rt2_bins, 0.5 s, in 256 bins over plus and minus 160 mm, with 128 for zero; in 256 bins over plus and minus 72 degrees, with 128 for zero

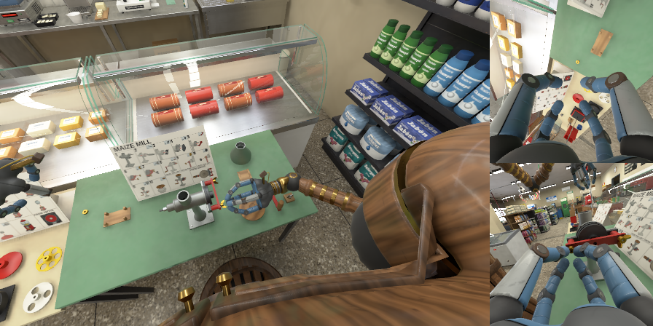R 399 -69 188, 0 100 0, 54 0 -84, 17, tips 0 -19 179, 19 0 179, 0 18 178, -19 0 179. L 564 518 384, 37 21 -91, -35 -87 -34, 56, tips 0 38 179, 38 0 179, 0 -38 179, -38 0 179. Base. Camera 101 -23 901, 53 -19 -82, -34 -94 0

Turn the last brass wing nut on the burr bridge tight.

0 128 128 128 127 27 129 233 128 128 128 128 128 128 128 128 128 128 128 128 128 128 128 128 128 128 182 128 128 128 128 128 128 128 128 128 128 128 128 128 128 128
